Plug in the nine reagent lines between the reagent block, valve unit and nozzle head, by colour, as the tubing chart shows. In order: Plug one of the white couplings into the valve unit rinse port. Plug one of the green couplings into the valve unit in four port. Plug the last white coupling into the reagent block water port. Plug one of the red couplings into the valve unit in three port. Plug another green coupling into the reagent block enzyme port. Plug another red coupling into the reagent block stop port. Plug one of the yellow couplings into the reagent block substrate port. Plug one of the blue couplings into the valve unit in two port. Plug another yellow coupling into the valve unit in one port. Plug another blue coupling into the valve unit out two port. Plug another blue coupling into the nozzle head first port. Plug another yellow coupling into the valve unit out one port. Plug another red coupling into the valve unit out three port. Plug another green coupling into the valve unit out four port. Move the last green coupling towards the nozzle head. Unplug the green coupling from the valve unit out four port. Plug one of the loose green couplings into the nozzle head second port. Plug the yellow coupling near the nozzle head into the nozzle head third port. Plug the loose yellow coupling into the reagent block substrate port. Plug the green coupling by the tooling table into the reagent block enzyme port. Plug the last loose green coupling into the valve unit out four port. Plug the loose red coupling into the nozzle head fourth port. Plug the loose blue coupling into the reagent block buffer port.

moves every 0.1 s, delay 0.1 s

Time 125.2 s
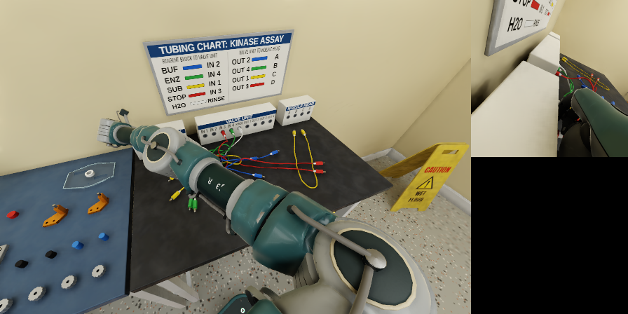C546 R437622384520594529594473522001t513536605i518559610m507546563r490543555l478542551e468568315 E459546

hold
hold
hold
hold
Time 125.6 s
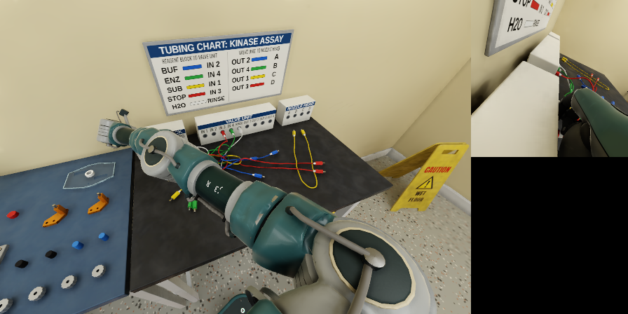C546 R437622384520594529594473522000t513537605i518559610m507546563r490543555l478542551e468568315 E459546

hold
hold
hold
hold
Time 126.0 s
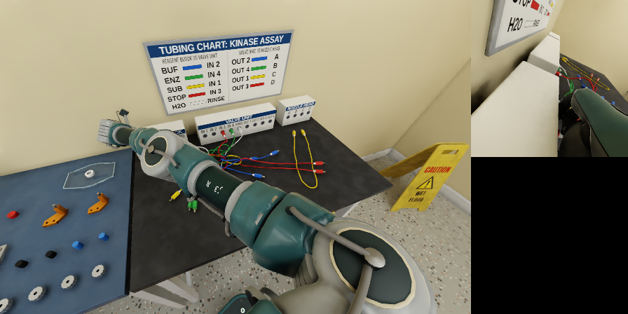C546 R437622384520594529594473522000t513537605i518559610m507546563r490543555l478542551e468568315 E459546

hold
hold
hold
hold
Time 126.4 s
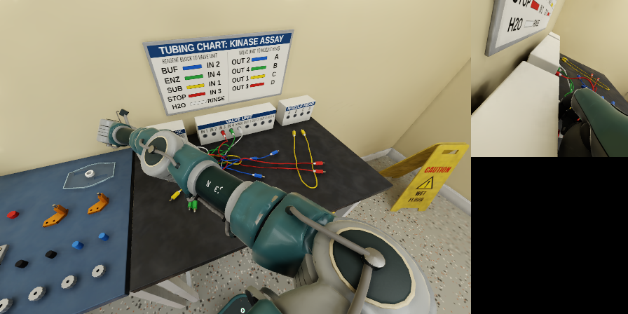C546 R437622384520594529594473522000t513537605i518559610m507546563r490543555l478542551e468568315 E459546

hold
hold
hold
hold
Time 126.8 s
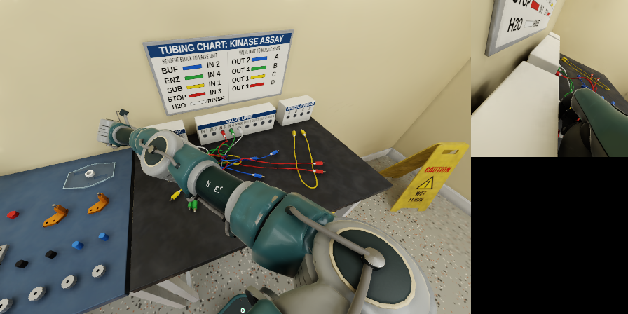C546 R437622384520594529594473522000t513537605i518559610m507546563r490543555l478542551e468568315 E459546

hold
hold
R499498502t507518489i505479485
R499498500t503509496i502489494
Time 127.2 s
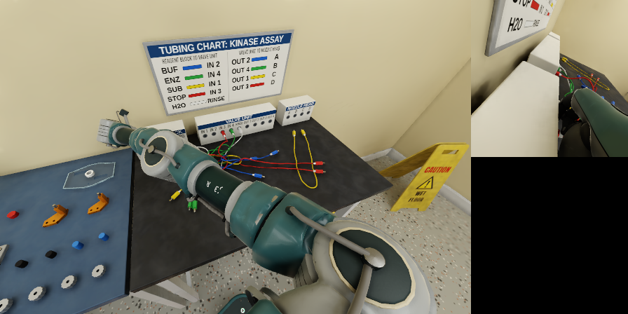C546 R437622384520594529594473522000t513537605i518559610m507546563r490543555l478542551e468568315 E459546

R500498498t500499500i500499500e512492513
R501498497i500501500e511495512
Rt500498500i500502500e505499504
Rt500497500i500502500
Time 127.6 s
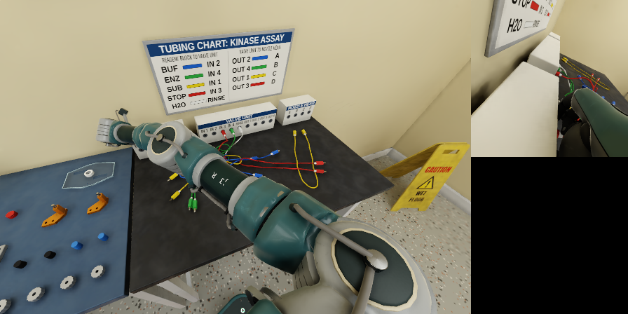C546 R438622383519593530594474522002t513536605i518560610m507546563r490543555l478542551e472565318 E459546

Rt500496500i500503499
Rt502494501i500506498m500499505r500499502l500499501
R501497497t503496501i499505498m500499506r500498506l501498505
R501491494t504498501i500501499m500500506r500498504l500498504
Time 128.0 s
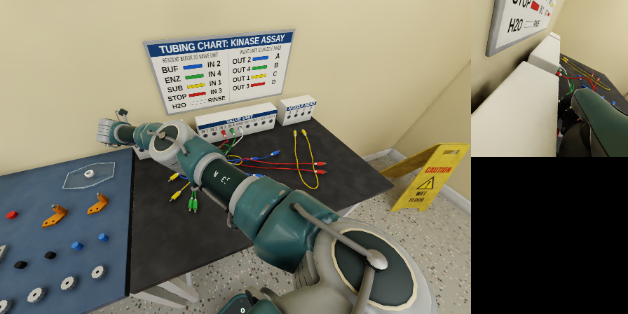C546 R438622383519594530594474522009t514531606i518565609m507545566r490543556l478541551e472565319 E459546

R500485490500499500500m500500506r500498506l501499506
R502482486500496501500m500499505r500499505
R504482483499492502500i500499500l501499504
R506484484499487502500m500499502l500500502
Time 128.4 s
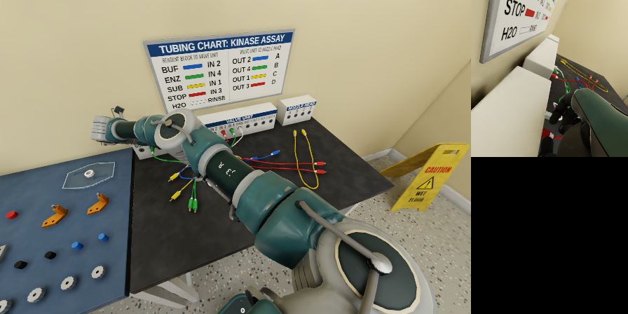C546 R438616379517594531593474526010t517530606i518565608m507544573r490540564l479539558e481556327 E459546

R509490487499480502500r500500502l500500501
R511495489499475503500
R513497490498470504500t500499500
R514498489497464505500
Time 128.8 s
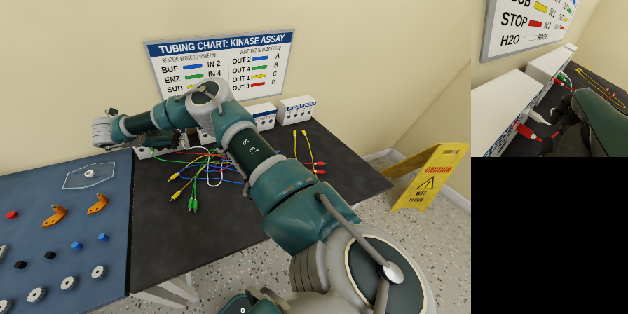C546 R441613374504594533581478554009t517530606i518565608m507543574r490540566l479539559e499546336 E459546

R516500487496460505500
R517501486495458504500
R516502486495457504500
R516504487495457503500e569496502
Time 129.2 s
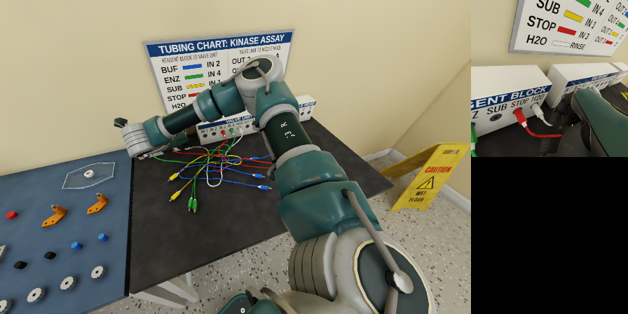C546 R447613370480596522538487591010t517529606i518565608m507543574r490540566l479539559e527540342 E459546

R515506487494457502500
R515507487494457501500
R515508488494458501500e557518491
R514509490494461500500
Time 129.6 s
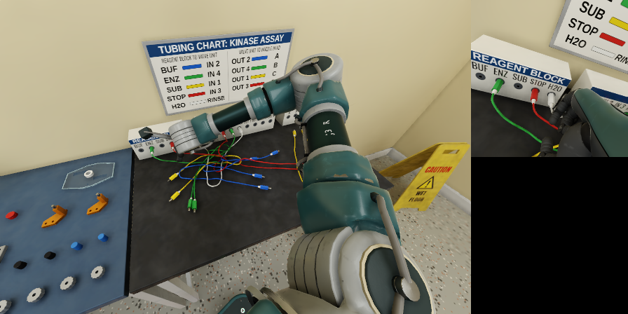C546 R453616364472596498477495597010t517529606i518565608m507543574r490540566l479539559e553543340 E459546

R513510491495464499500
R510509492496468499500
R509508493496473498500
R508508494497476498500e505506499
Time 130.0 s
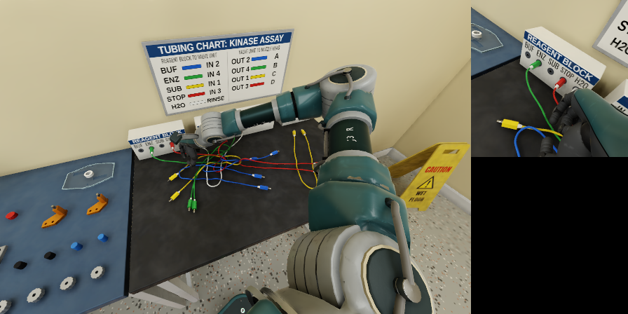C546 R458620359479595478432502574010t517529606i518565608m507543574r490540566l479539559e561543338 E459546

R506507495498479499500e505514500
R506506495498483499500e502516501
R503503496499490499500e503509500
R501501497
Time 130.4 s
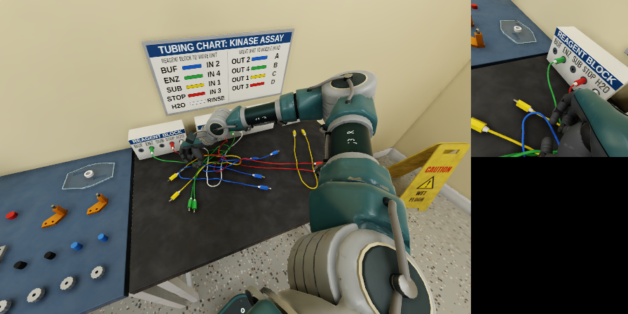C546 R461623357488595470415506552010t517529606i518565608m507543574r490540566l479539559e562548338 E459546

hold
hold
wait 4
R488503494501503502500e496505502
R476507490502507504500e488507505
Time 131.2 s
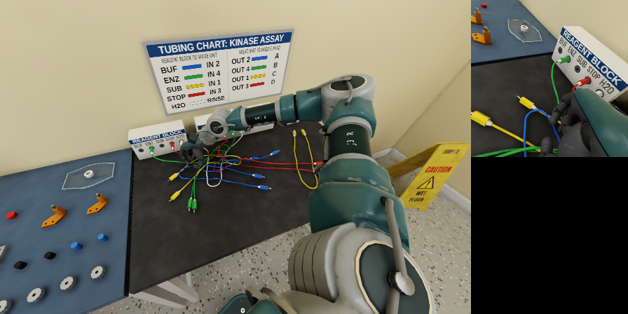C546 R461623357489595470415506552010t517529606i518565608m507543574r490540566l479539559e561549338 E459546

R466510487503509505500
R463512486503510506500
R473516488502507505500
R486519493501504503500
